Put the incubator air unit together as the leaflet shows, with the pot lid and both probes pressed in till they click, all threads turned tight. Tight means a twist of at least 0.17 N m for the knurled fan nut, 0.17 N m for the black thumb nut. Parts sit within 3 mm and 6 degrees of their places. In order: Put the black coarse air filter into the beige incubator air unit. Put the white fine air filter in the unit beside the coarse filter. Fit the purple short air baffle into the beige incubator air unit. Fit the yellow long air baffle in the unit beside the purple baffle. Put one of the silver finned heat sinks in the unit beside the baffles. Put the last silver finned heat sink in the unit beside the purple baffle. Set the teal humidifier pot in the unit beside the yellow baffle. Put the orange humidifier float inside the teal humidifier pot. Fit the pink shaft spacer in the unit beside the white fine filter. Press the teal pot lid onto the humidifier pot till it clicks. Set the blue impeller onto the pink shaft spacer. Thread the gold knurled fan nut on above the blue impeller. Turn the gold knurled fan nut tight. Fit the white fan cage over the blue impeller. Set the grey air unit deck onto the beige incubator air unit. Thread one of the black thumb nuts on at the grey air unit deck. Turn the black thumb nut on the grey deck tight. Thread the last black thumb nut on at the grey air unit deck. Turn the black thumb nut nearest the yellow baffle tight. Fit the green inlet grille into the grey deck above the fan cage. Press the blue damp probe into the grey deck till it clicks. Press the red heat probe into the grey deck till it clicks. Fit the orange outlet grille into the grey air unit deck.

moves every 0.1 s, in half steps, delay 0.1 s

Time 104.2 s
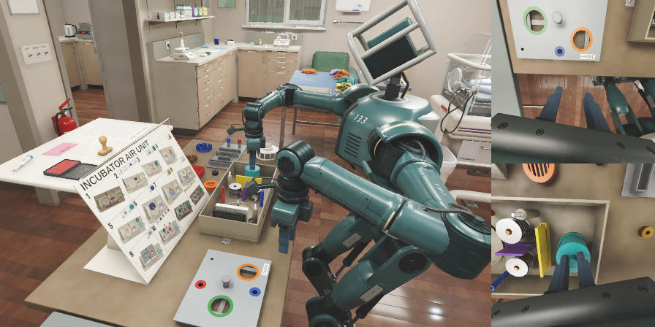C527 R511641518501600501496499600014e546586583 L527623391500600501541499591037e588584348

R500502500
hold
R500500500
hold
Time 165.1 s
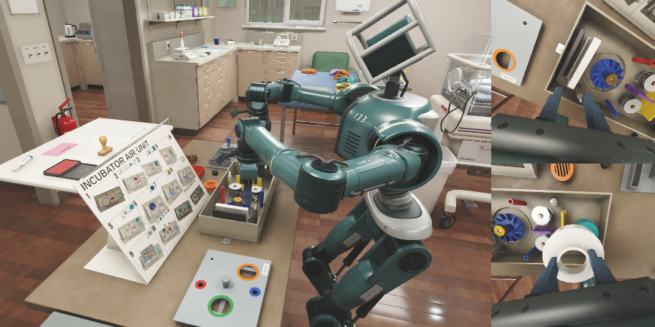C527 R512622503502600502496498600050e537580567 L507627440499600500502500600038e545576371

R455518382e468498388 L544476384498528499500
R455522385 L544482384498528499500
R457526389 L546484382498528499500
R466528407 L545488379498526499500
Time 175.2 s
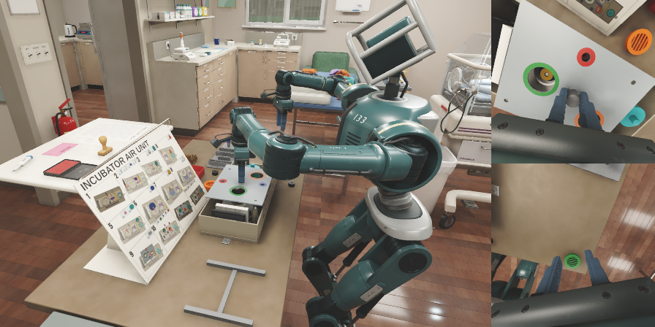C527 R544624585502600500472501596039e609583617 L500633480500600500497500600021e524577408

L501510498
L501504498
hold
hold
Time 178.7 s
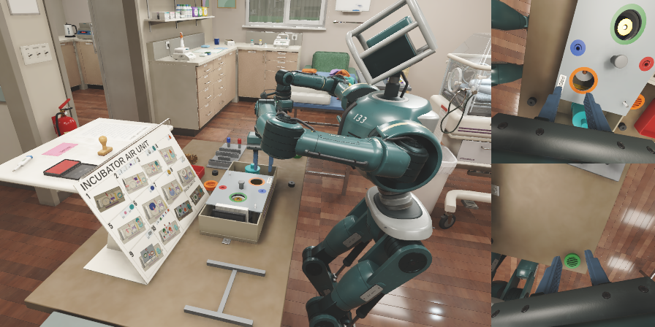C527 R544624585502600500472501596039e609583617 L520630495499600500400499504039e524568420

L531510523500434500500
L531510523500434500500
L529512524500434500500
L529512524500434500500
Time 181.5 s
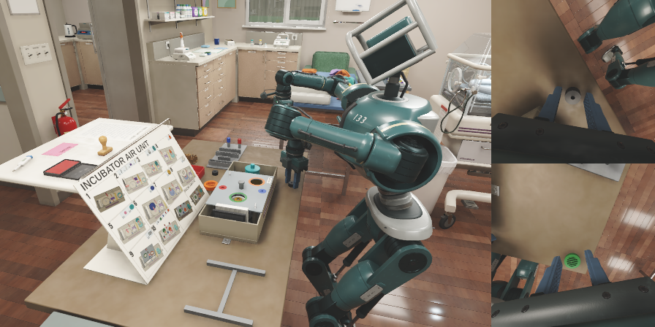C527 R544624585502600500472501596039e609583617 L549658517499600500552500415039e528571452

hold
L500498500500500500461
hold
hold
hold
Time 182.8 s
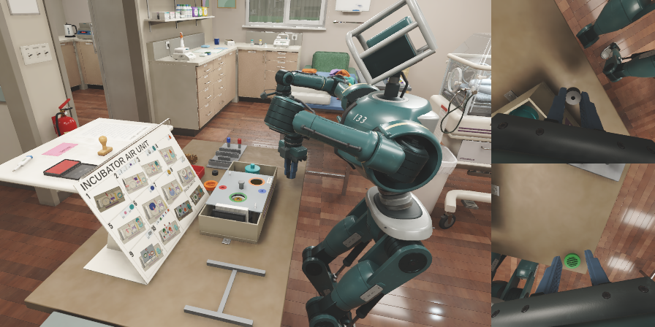C527 R544624585502600500472501596039e609583617 L543641508499600500552501415023e527561438

L449454408
L446466406
L444474404
L444478402
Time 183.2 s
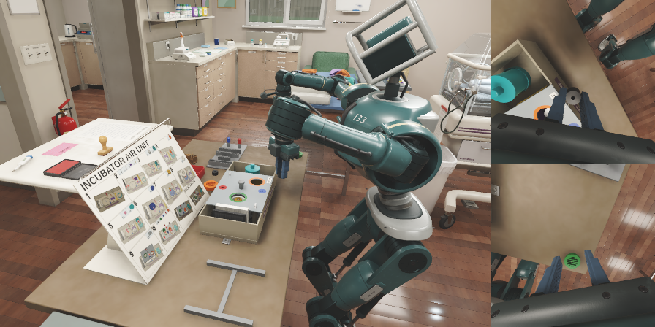C527 R544624585502600500472501596039e609583617 L532633488499600500552501415023e528558415

L444484402
L444490399
L442496400
L444500402e535510417
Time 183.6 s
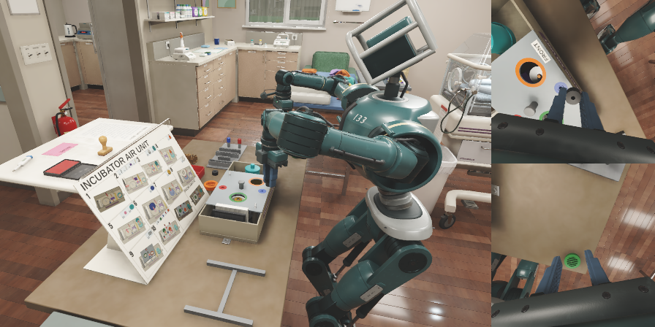C527 R544624585502600500472501596039e609583617 L520630467499600500552501415023e533560394

L449506411
L460512433
L473514457
L488508480
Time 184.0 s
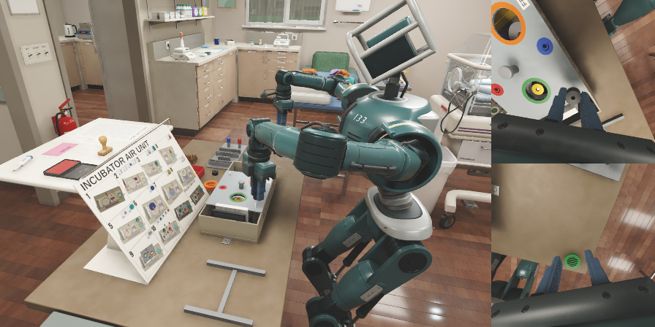C527 R544624585502600500472501596039e609583617 L511632452499600500552500415023e538562383

hold
hold
hold
L502512501
L502524501500498500500
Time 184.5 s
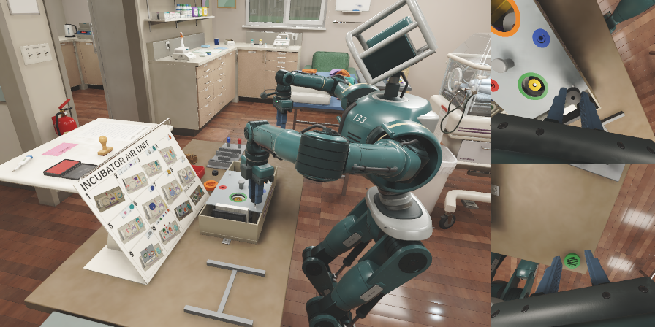C527 R544624585502600500472501596039e609583617 L511632452499600500552500415023e538563383

L502528501
L502524501500508500500
L502514501500546500500
L500506500500586500500
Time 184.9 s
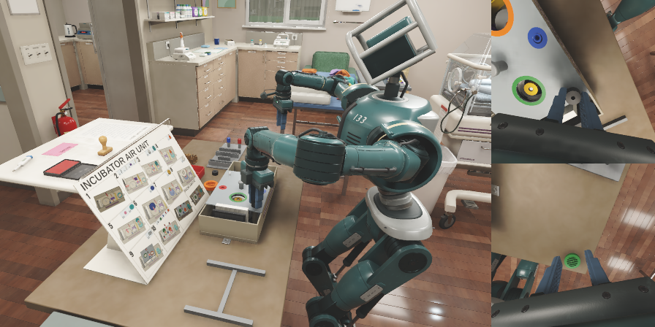C527 R544624585502600500472501596039e609583617 L511638452499600500548500412023e537565383

L500502500500608500500e500506497
L500502500500614500500
L500502500500616500500
L500502500501612498500
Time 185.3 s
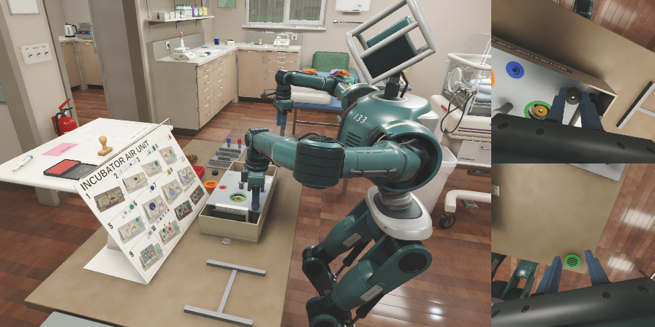C527 R544624585502600500472501596039e609583617 L511638452499600500474500403023e537567382

L500502500500614500500e500508497
L500502500500614500500
L500502500500616500500
L500502500500616500500
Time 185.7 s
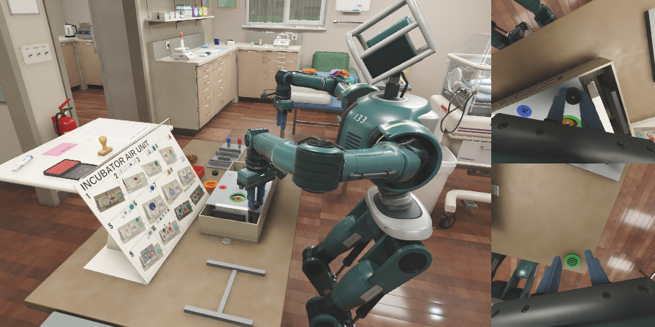C527 R544624585502600500472501596039e609583617 L511638452499600500412499453023e537569382

L500502500500614500500e499504502
L500502500500614500500
L500502500500614500500
L500502500500616500500
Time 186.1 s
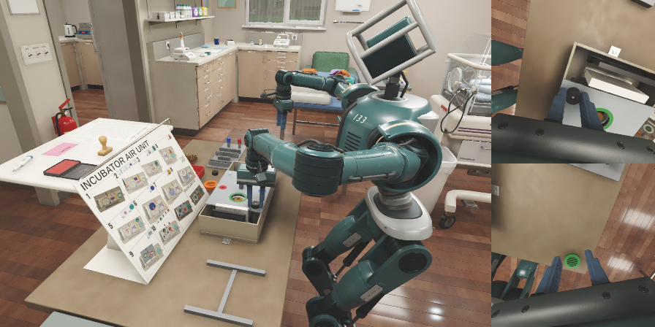C527 R544624585502600500472501596039e609583617 L511638452499600500406499533023e537571381

L500502500500614500500e499504502
L500502500500614500500
L500502500500616500500
L500502500500614500500
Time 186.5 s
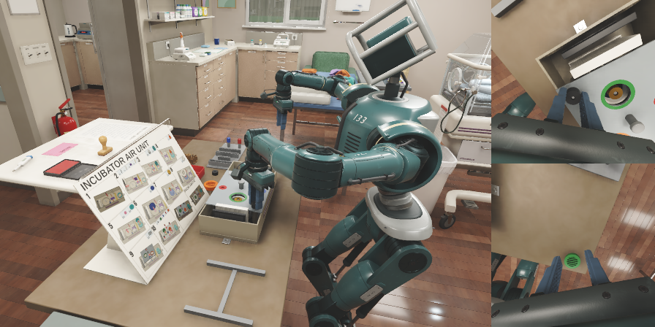C527 R544624585502600500472501596039e609583617 L511638452500600500460500592023e537572381

L500502500500614500500e499504502
L500502500500614500500
L500502500500614500500
L500500500500606500500
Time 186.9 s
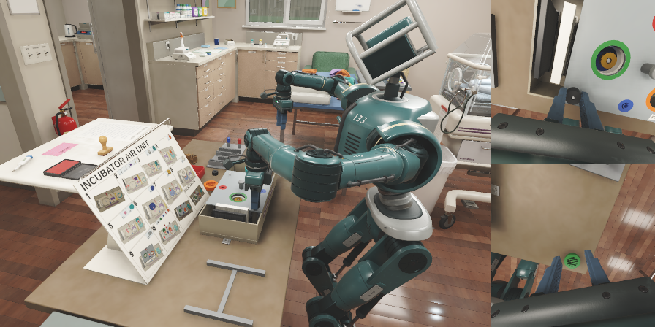C527 R544624585502600500472501596039e609584617 L511638452500600500540500592023e537573381

L500500500500568500500
L500500500500526500500
hold
hold
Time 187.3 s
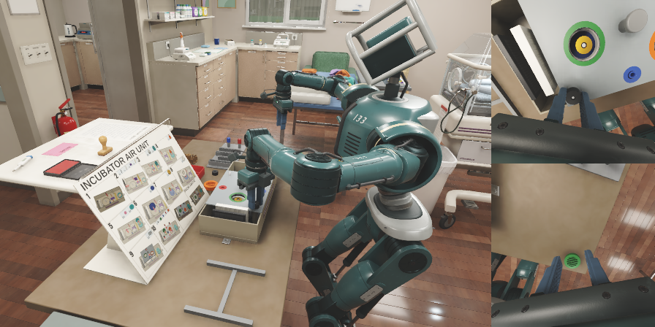C527 R544624585502600500472501596039e609584617 L511638452500600500573500568023e536574381

L500500500500500500510
L500500500500500500507
hold
hold
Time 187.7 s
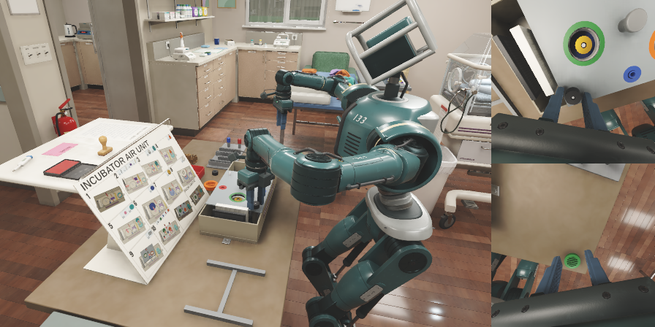C527 R544624585502600500472501596039e609584617 L511638452500600500573500568030e536574381

L500500500500492500500
L500500500500454500500e499492504
L500500500500414500500
L500498500500392500500
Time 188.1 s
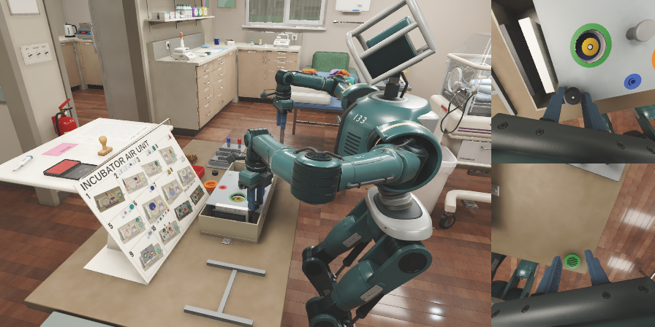C527 R544624585502600500472501596039e609583617 L511638452500600500549500587030e536573381

L500500500500386500500e500492503
L500500500500384500500
L500500500500386500500
L500500500500384500500
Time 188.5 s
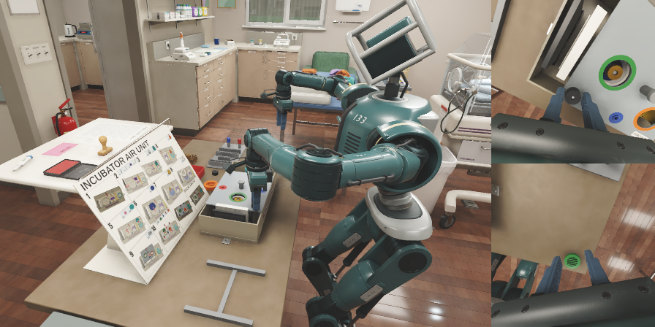C527 R544624585502600500472501596039e609583617 L511638452500600500469500595030e537572381

L500500500500386500500e500490503
L500500500500386500500
L502500501500386500500
L502500501500386500500
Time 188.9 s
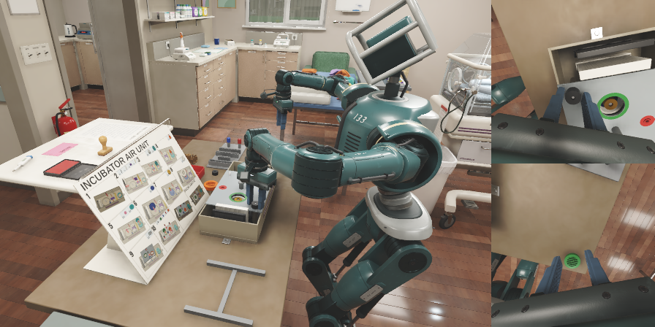C527 R544624585502600500472501596039e609583617 L511638452500600500409500541030e537571381

L499500502500386500500e502488501
L499500502500386500500
L500500500500386500500
L500500500500386500500
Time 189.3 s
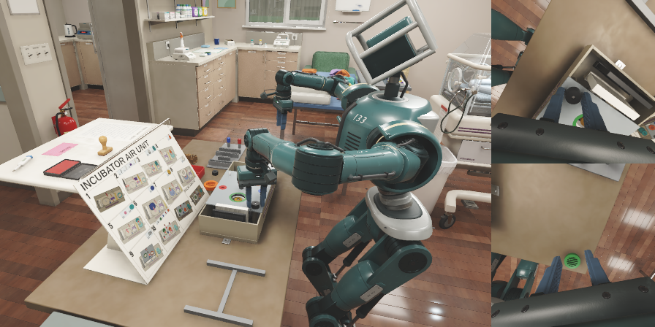C527 R544624585502600500472501596039e609583617 L511638452500600500408500461030e537569382

L498500499500386500500e502490501
L500500500498386499500
L500500500498386499500
L500500500500386500500e501488506
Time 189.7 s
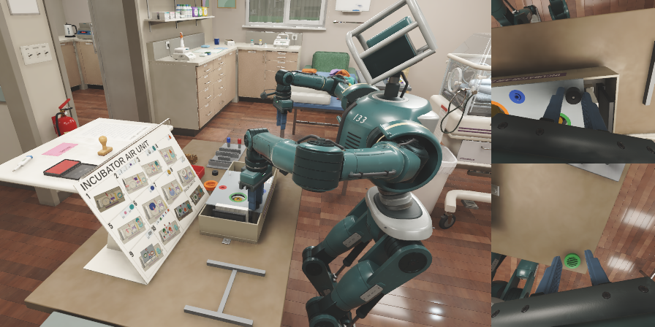C527 R544624585502600500472501596039e609583617 L511638452500600500465500406030e537568382

L500500500499386502500
L500498500499386502500
L500500500500386500500
L500500500500386500500e501486506
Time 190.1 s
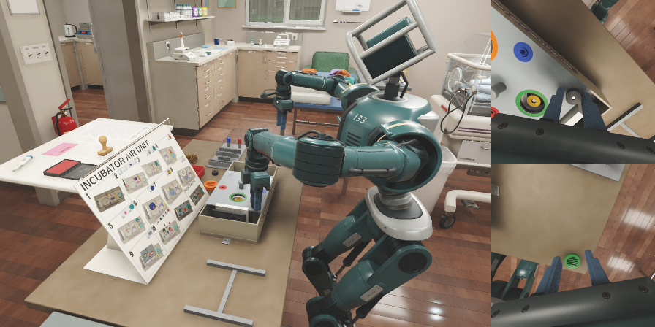C527 R544624585502600500472501596039e609583617 L511638452499600500546500411030e537565383

L501500498500386500500
L500500500500386500500
L500500500500392500500
L500500500498430499500
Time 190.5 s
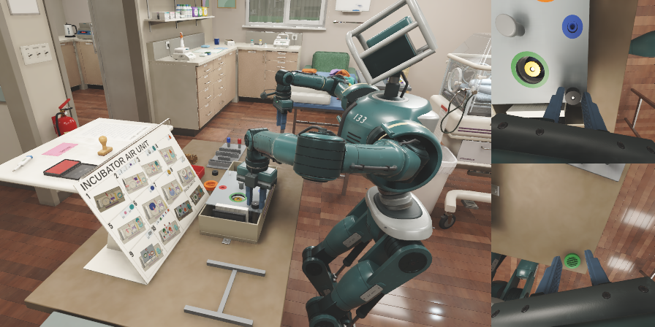C527 R544624585502600500472501596039e609583617 L511638452499600500596501471030e537563384

hold
L500500500500496500500
hold
hold
L500500500500502500470
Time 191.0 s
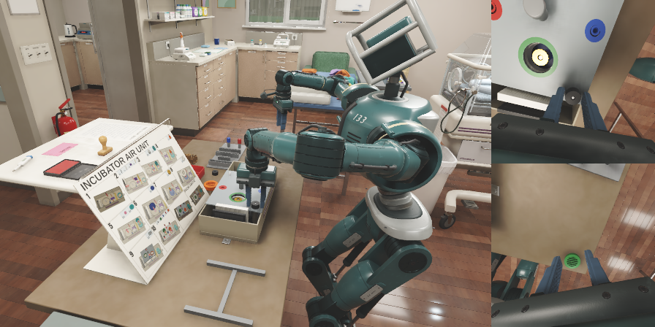C527 R544624585502600500472501596039e609583617 L511638452500600499599500483030e537563384

hold
L500500500500500500500
hold
L500500500500508500500
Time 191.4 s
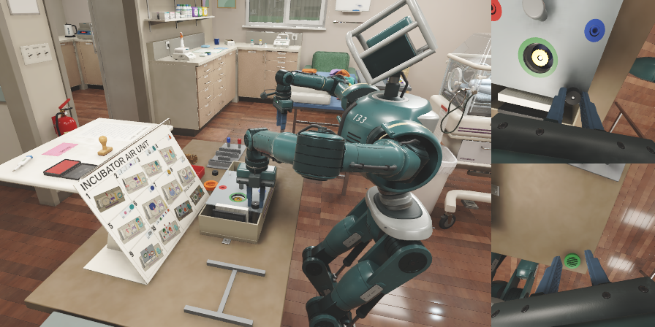C527 R544624585502600500472501596039e609583617 L511638452499600499598500482024e537563384

L500500500500546500500e500500500
L498500499500588500500
L498502499500610500500
L498502499500614500500
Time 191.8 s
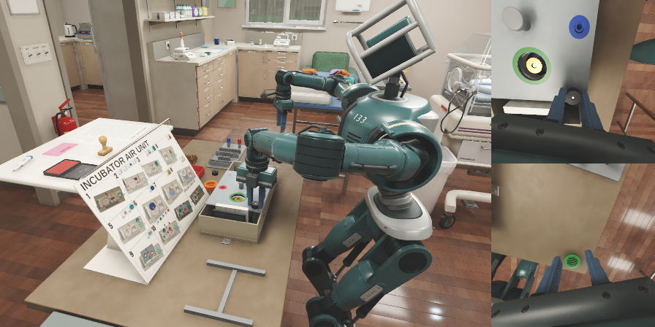C527 R544624585502600500472501596039e609583617 L511638452499600499583500444024e537564383

L498502499500614500500e500506497
L498502499500614500500
L498502499500616500500
L498502499500614500500
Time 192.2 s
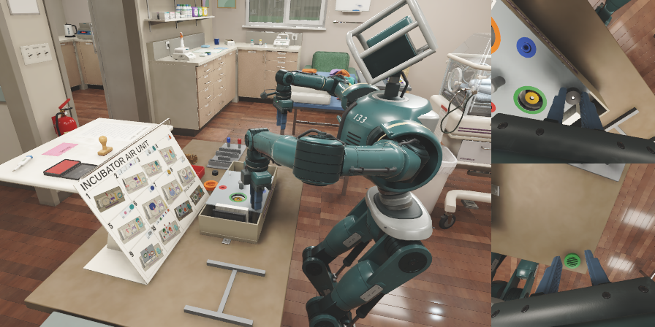C527 R544624585502600500472501596039e609583617 L511638452499600500515500401024e537566383

L497502500500614500500
L497502500500616500500e499504502
L499502502500614500500
L499502502500614500500
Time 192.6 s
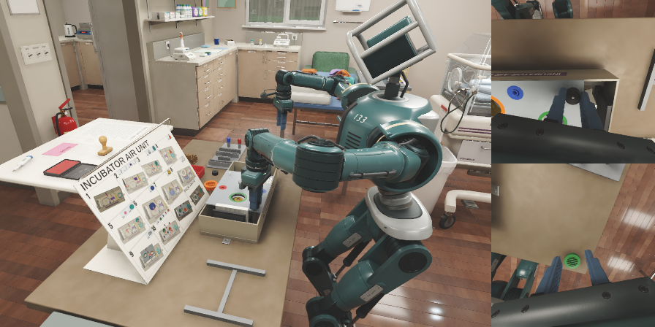C527 R544624585502600500472501596039e609583617 L511638452499600500437499422024e537568382

L499502502500614500500
L499502502500616500500
L499502502500616500500e499504502
L499502502500616500500
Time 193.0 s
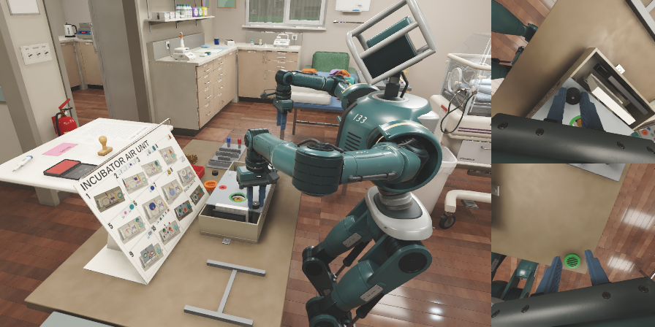C527 R544624585502600500472501596039e609583617 L511638452499600500400499493024e537570382

L500502500501616498500
L500502500501614498500
L502502501498616499500e498504499
L502502501498614499500
